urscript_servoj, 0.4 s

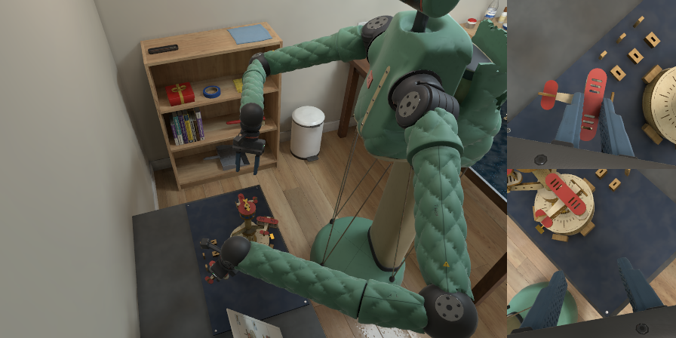R joints 66 25 -79 118 -117 76 15, 611 148 225, 12 41 -90, 96 -27 0, 58. L joints 27 74 -41 108 -103 57 -12, 700 500 131, 33 -27 -90, -63 -78 0, 19. Torso joints 800. Camera 564 1053 1136, 2 -71 -71, -100 1 -3
servoj([1.1441, 0.4283, -1.3766, 2.0543, -2.0375, 1.3207, 0.2623]) # right
rq_move(122) # right
servoj([0.4625, 1.2961, -0.7078, 1.8920, -1.7895, 0.9980, -0.2130]) # left
rq_move(212) # left
set_torso([0.800])

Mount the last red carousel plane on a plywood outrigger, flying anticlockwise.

servoj([1.1395, 0.4429, -1.3738, 2.0716, -2.0514, 1.3297, 0.2982]) # right
rq_move(115) # right
servoj([0.5898, 1.1991, -0.7132, 1.8188, -1.5792, 1.2358, -0.7960]) # left
rq_move(255) # left
